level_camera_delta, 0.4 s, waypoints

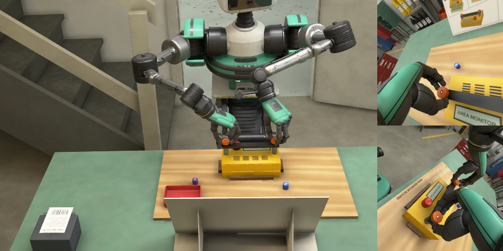R 66 1017 1538, 1 100 -1, 99 -1 13, 23, tips 15 28 124, 25 66 125, 6 66 126, -10 43 56, -22 42 50. L 234 1017 1530, 0 100 0, -57 0 82, 23, tips 14 -27 124, 24 -65 125, 6 -65 125, -10 -43 56, -22 -42 50. Base. Camera 1151, -3 53 85, 100 6 0

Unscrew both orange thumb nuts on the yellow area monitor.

R500499499501595499506t500497500i500503500m500503500r500499500l501499501 L501500500500595499507t500504499i500497500m500496499r500501501l501501501 B500500500
